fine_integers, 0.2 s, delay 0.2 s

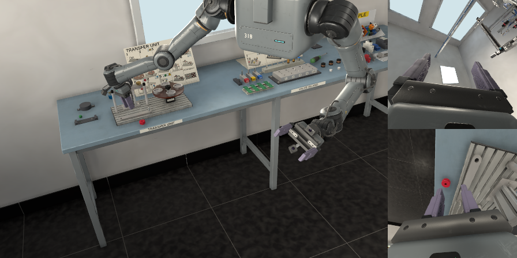R 230 -728 937, -15 16 -98, -15 -98 -13, 39. L 423 289 1199, 96 -6 28, 18 90 -40, 94. Base. Camera 1270 688 1871, -61 -57 -55, -64 77 -9
23037,-72754,93694,-29784,2088,2368,3923,42292,28934,119882,-2365,12800,-4279,9400,0,0,0

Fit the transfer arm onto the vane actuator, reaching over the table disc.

23359,-74786,91462,-30207,6306,1805,3923,42269,28999,119888,-2364,12803,-4273,9400,-3,-16,0
